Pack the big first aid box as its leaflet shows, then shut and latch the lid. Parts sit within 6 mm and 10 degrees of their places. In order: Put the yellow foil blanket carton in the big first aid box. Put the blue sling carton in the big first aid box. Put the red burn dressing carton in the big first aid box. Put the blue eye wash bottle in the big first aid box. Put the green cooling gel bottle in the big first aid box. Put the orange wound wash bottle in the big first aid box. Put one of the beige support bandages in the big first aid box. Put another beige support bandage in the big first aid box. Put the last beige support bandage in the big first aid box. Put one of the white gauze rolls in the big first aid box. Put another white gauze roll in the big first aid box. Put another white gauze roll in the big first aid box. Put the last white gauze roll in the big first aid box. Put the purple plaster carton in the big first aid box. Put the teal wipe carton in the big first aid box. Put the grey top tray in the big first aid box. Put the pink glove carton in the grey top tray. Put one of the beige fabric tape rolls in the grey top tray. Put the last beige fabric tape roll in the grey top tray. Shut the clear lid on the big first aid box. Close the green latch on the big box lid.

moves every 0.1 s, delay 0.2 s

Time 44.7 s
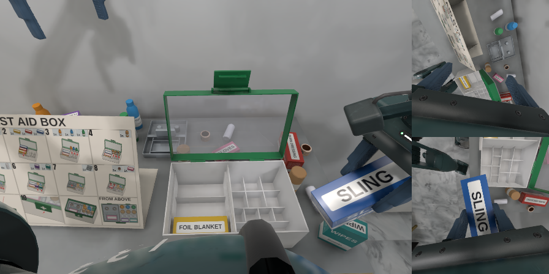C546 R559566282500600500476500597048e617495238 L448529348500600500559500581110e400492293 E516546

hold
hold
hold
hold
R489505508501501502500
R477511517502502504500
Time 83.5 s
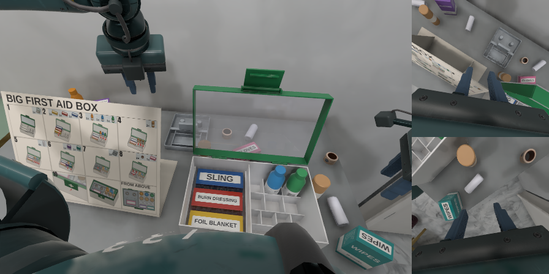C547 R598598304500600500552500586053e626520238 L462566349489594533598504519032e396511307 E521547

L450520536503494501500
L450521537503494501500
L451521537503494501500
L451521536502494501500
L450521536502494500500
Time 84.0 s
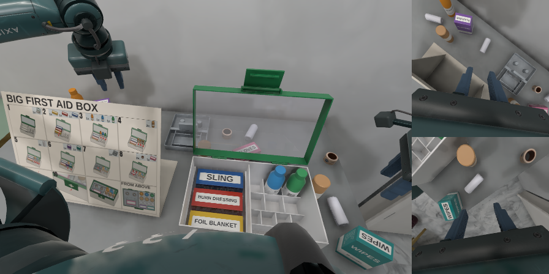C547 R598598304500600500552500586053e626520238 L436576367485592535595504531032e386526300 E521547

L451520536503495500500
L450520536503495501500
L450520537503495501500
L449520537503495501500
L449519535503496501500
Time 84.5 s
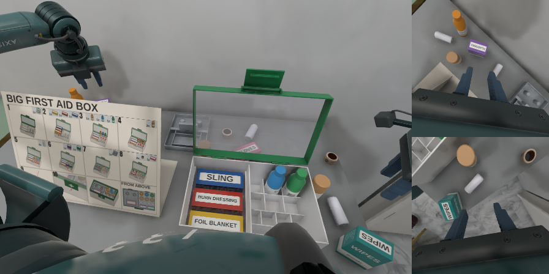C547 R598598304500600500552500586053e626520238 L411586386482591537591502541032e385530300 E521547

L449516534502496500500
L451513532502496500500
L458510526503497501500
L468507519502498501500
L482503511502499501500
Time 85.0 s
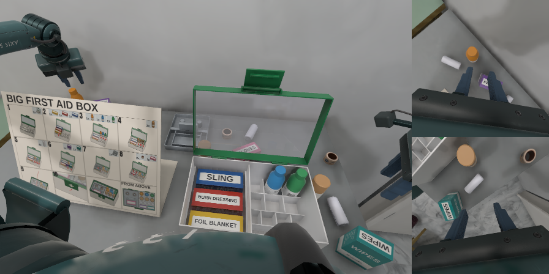C547 R598598304500600500552500586053e626520238 L385595404479590538588500548032e392532309 E521547

hold
L499500501
hold
L499501501500500500510
L499509502
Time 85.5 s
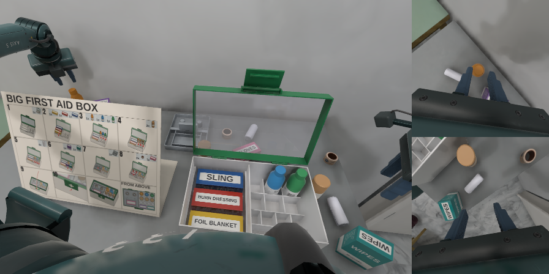C547 R598598304500600500552500586053e626520238 L376597409478589540587500550032e397534313 E521547

L498517503
L497523504
L497523503
L499520502
L500516501
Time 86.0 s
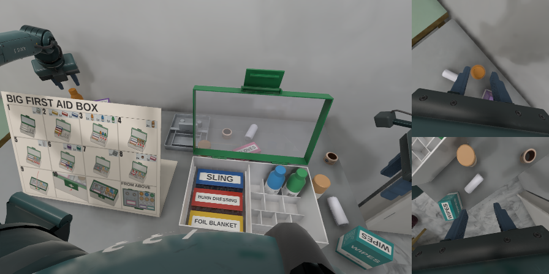C547 R598598304500600500552500586053e626520238 L375603410478589540587500550042e399538316 E521547

L501509500
L500504500
hold
hold
R500500500500500500505 L500499500500500500495
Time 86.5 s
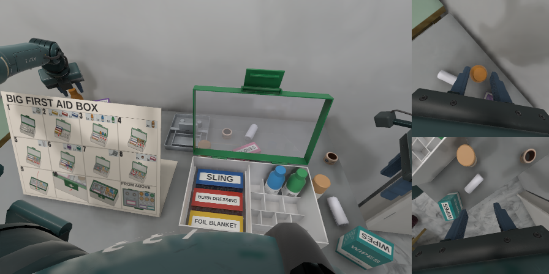C547 R598598304500600500552500586053e626520238 L375610410478589540587500550042e402541317 E521547

hold
L500500499500500500495
hold
L500500500500500500495
hold
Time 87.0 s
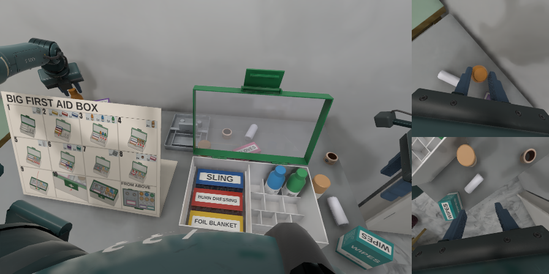C547 R598598304500600500552500586058e626520238 L375610410478589540587500550033e402541317 E521547

L500500500500500500495
L500500500
L500500500500500500495
hold
R498500501500499500500 L500498500
R490503505500495502500 L500487500
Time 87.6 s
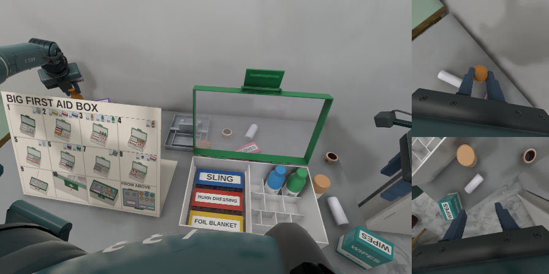C547 R598598304500600500552500586058e626520238 L375610410478589540587499550025e402541317 E521547

R481505510500489505500 L500474500
R473507514501483508500 L500459500
R468509516502478510500 L500449499
R466509517503475511500 L504443496499501500500
R468509517504476511500 L509444491499502500500
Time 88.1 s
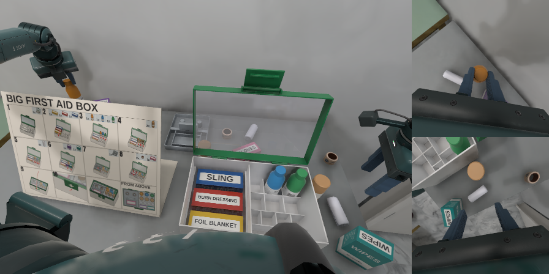C547 R589600308492600500535503594058e625522242 L375597410478589540587500550025e399537315 E521547

R473507514504481509500e493509516 L518449481499504500500
R479505510503486507500 L527456471499505499500
R489502505 L534462465499505499500
R496501502501498501500 L538465464500505499500
L540468464500505500500
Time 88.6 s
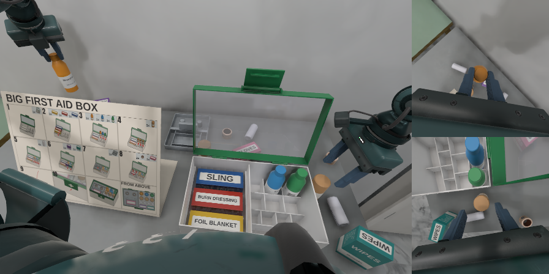C547 R575604315476597500500500600058e621527251 L384570401480590540590500544025e390527306 E521547

R500500500500500500500 L541470464499505499500
L542471464499505499500
L544473464499505499500
L546475464499505500500e499495497
L547477464499505500500e501490499
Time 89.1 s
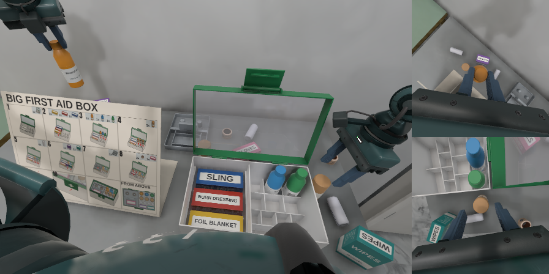C547 R575604315476597500500500600058e621527252 L404554381484590541593500536025e382529295 E521547

L548478465499505499500
L549480466499505499500
L551483466499505499500
L552485466499505499500
L554486466499505499500
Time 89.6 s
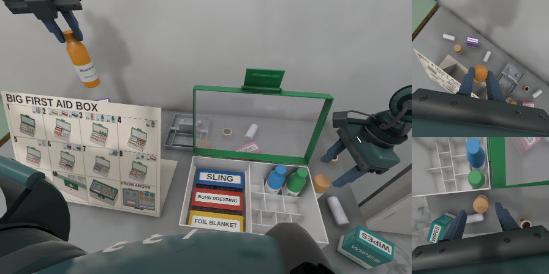C547 R575604315476597500500500600058e621527252 L428542363488590542596500528025e383525295 E521547

L554488468499505500500e519471513
L555491469499505500500
L557493469499505499500
L558497470499506499500
L558499472500506499500e535469515
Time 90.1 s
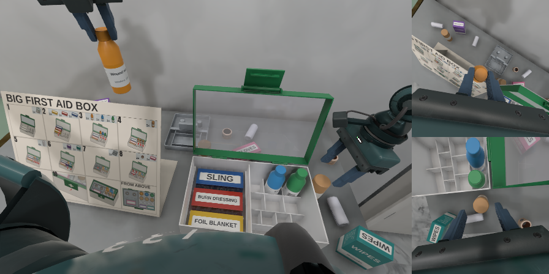C547 R575604315476597500500500600058e621527252 L455536346491590542598500520025e391512301 E521547

L558502474500506499500e540469514
L559505475499506500500e545471514
L560508476499506500500e550475515
L560511478499506499500e553479514
L560515480500506499500e554484512
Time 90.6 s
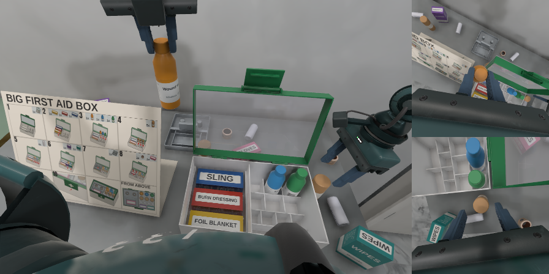C547 R575604315476597500500500600058e621527252 L485536332495590543600500510025e410497309 E521547

L560518482500506499500e556489510
L559523484500507499500e557494509
L558527487500507499500e557500508
L555532490500507499500e555506507
L551538492500507500500e551512507
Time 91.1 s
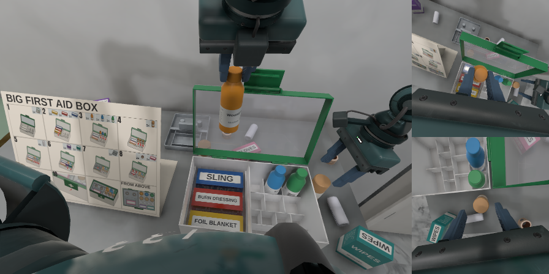C547 R575604315476597500500500600058e621528252 L515545322500590544600500499025e438489314 E521547

L538547495500507500500e541517508
L524553497500506499500e530521510
R500500500 L511547498499504499500e518519509
L504537498
L501521498
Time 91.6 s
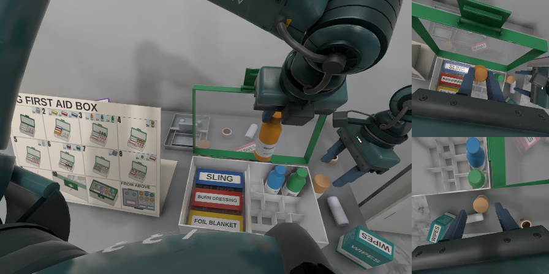C547 R575604315476597500500500600058e621527252 L534567320505589545599500489025e462495318 E521547

hold
hold
hold
R498513500 L502510500
R497526500 L504522500
R498531499 L503533500
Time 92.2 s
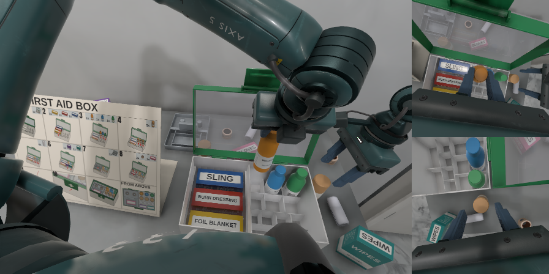C547 R575604315476597500500500600058e621527252 L534574319506590544599499488025e465499320 E521547

R499525500 L501539500
R499514500 L500540499
R500505500 L500536499
L500529500
L499524500
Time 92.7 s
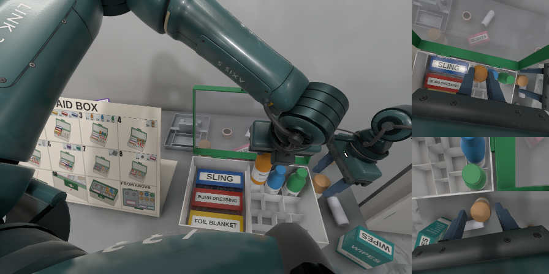C547 R574616315476597500500500600058e620533254 L535591319506590544599500488025e471508323 E521547

L500521500
L500520499
L500518499
L500516499e507506499
L500510499500500500500e505503499
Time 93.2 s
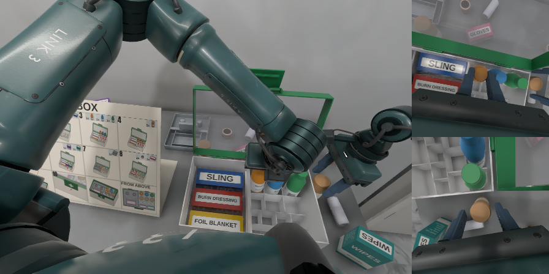C547 R574616315476597500500500600058e620533254 L535604319506590544599499489025e475515324 E521547

hold
hold
hold
R500500500500500500495 L500500500500500500510
L500500500500500500507
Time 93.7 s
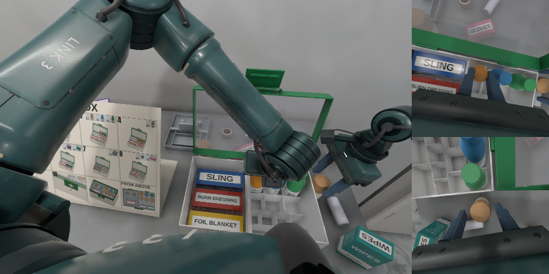C547 R574616315476597500500500600058e620533254 L535608319506589545599499489025e477518324 E521547

R500500500500500500495
hold
R500500500500500500495
hold
R500500500500500500495
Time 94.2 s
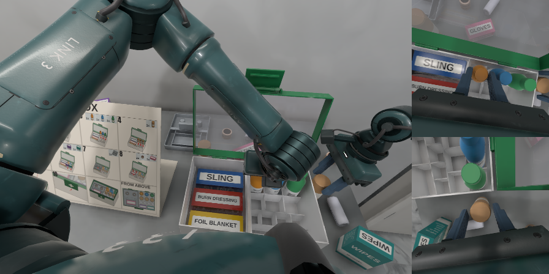C547 R574616315476597500500500600050e620533254 L535608319506589545599499489032e477518324 E521547

hold
R500500500500500500495
hold
hold
hold
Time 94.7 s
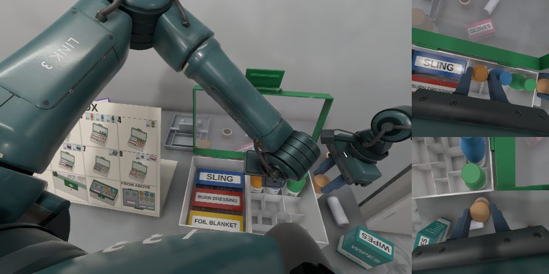C547 R574616315476597500500500600039e620533254 L535608319506589544599499489032e477518324 E521547

R500500500500500500495 L499496497
L499488494
R500493500 L499477493
R500481500 L500467495
R500465500 L498459499499497499500
R499453500e502478492 L494453502497491497500
R498445500e501474491 L485451505495485495500
